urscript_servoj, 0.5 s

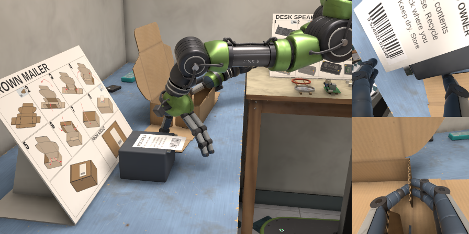R joints -13 -12 85 71 -24 32, 546 -110 839, 85 -9 -52, -11 -99 -1, 0, tips 0 -6 144, 12 8 146, -12 8 146. L joints 16 7 84 19 -73 128, 510 335 832, -18 16 -97, 82 -53 -24, 126, tips 0 74 146, 12 -74 146, -12 -74 146. Torso joints 722. Base. Camera 431 1221 1252, 10 -93 -35, -99 -11 -1
servoj([-0.2256, -0.2131, 1.4895, 1.2446, -0.4247, 0.5516]) # right
rq_move(255) # right
set_thumb([0.000, -0.006, 0.144]) # right
set_index([0.012, 0.008, 0.146]) # right
set_middle([-0.012, 0.008, 0.146]) # right
servoj([0.2710, 0.1247, 1.4669, 0.3322, -1.2663, 2.2288]) # left
rq_move(0) # left
set_thumb([0.000, 0.074, 0.146]) # left
set_index([0.012, -0.074, 0.146]) # left
set_middle([-0.012, -0.074, 0.146]) # left
set_torso([0.722])
set_base([0.000, 0.000, 0.0000])

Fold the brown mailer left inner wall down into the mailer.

servoj([-0.2420, -0.2122, 1.4706, 1.2893, -0.3892, 0.4990]) # right
set_thumb([0.000, 0.019, 0.129]) # right
set_index([0.012, -0.011, 0.136]) # right
set_middle([-0.012, -0.012, 0.136]) # right
servoj([0.3760, 0.2468, 1.2882, 0.5558, -1.4386, 2.1553]) # left
set_thumb([0.000, 0.080, 0.143]) # left
set_index([0.012, -0.074, 0.147]) # left
set_base([0.000, 0.000, 0.0004])
